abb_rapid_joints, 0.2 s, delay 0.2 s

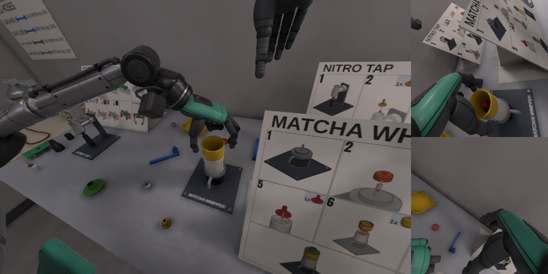R joints 122 11 -64 87 -111 109 -112, 513 45 1131, 0 0 -100, 100 0 0, 96, tips 15 -12 123, 21 106 124, 4 106 125, -13 107 122, -28 104 102. L joints 111 71 -78 130 102 -65 1, 427 127 962, 1 0 -100, -51 86 -1, 76, tips 15 -1 124, 24 -92 125, 6 -92 125, -10 -40 66, -22 -39 60. Torso joints 154. Base. Head 22 27. Camera 193 34 1202, 69 33 -64, 36 -93 -9
T_ROB_R: MoveAbsJ [121.7,11.0,-64.5,87.0,-111.4,109.4,-111.9], vmax, fine, tool0;
T_ROB_R: g_MoveTo 96.0;
T_ROB_R: Set_thumb [14.9,-11.9,123.1];
T_ROB_R: Set_index [21.1,105.6,124.2];
T_ROB_R: Set_middle [3.9,106.2,125.3];
T_ROB_R: Set_ring [-12.5,106.7,121.6];
T_ROB_R: Set_little [-28.2,104.4,102.2];
T_ROB_L: MoveAbsJ [110.5,70.8,-78.3,129.6,101.8,-64.9,1.1], vmax, fine, tool0;
T_ROB_L: g_MoveTo 76.0;
T_ROB_L: Set_thumb [14.7,-0.7,124.3];
T_ROB_L: Set_index [24.1,-91.8,125.3];
T_ROB_L: Set_middle [6.0,-91.7,124.9];
T_ROB_L: Set_ring [-10.0,-40.3,66.0];
T_ROB_L: Set_little [-21.8,-39.1,59.8];
Set_torso [154.3];
Set_base [0.0,0.0,0.0];
Set_head [22.0,26.9];

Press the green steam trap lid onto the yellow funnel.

T_ROB_R: MoveAbsJ [121.6,10.9,-64.6,87.1,-111.4,109.3,-111.9], vmax, fine, tool0;
T_ROB_L: MoveAbsJ [115.5,73.0,-77.0,128.9,107.0,-68.9,1.0], vmax, fine, tool0;
T_ROB_L: g_MoveTo 63.1;
T_ROB_L: Set_thumb [14.7,-9.8,124.3];
T_ROB_L: Set_index [24.1,-82.8,125.3];
T_ROB_L: Set_middle [6.0,-82.7,124.9];
T_ROB_L: Set_ring [-10.1,-39.8,66.2];
T_ROB_L: Set_little [-21.6,-39.2,59.9];
Set_base [-0.1,0.2,0.0];
